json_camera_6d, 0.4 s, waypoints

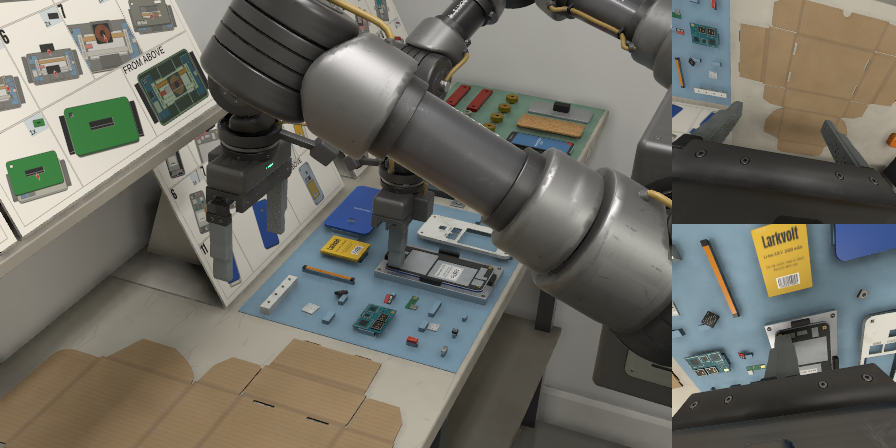R 89 49 1550, -4 87 49, 40 -43 81, 0. L -98 24 1200, -4 87 49, -43 43 -79, 110. Base. Camera 823, 4 -87 -49
{"right": {"position": [0.089, 0.049, 1.550], "rotation": [-0.917, -0.226, 0.330, 0.398, -0.433, 0.809], "gripper": 0.000}, "left": {"position": [-0.098, 0.024, 1.200], "rotation": [0.900, 0.240, -0.363, -0.434, 0.425, -0.794], "gripper": 0.110}, "base": [0.000, 0.000, 0.000]}

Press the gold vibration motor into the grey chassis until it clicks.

{"right": {"position": [0.095, 0.043, 1.529], "rotation": [-0.917, -0.223, 0.331, 0.398, -0.434, 0.809], "gripper": 0.015}, "left": {"position": [-0.099, 0.024, 1.202], "rotation": [0.900, 0.239, -0.364, -0.434, 0.425, -0.794], "gripper": 0.110}, "base": [0.000, 0.000, 0.000]}
